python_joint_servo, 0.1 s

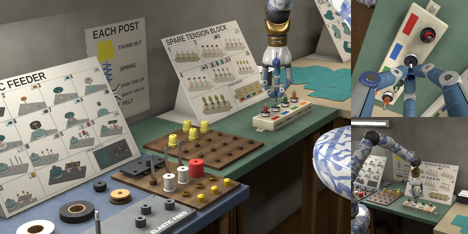R joints 16 40 -34 97 27 52 -46, 432 -317 93, -1 0 -100, 97 -25 -1, 9, tips 0 -11 147, 12 7 147, -10 6 146. Torso joints 520. Base. Camera -34 1266 582, 44 -84 -32, -89 -45 -4
arm.servo_j([0.276, 0.699, -0.593, 1.685, 0.466, 0.908, -0.797])
arm.gripper.move(0.009)
arm.move_thumb(0.000, -0.011, 0.147)
arm.move_index(0.012, 0.007, 0.147)
arm.move_middle(-0.010, 0.006, 0.146)
torso.move(0.520)
base.move(0.000, 0.000, 0.000)

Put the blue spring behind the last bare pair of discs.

arm.servo_j([0.282, 0.710, -0.586, 1.688, 0.473, 0.895, -0.802])
arm.gripper.move(0.000)
arm.move_thumb(0.000, -0.007, 0.145)
arm.move_index(0.006, 0.003, 0.144)
arm.move_middle(-0.004, 0.005, 0.144)
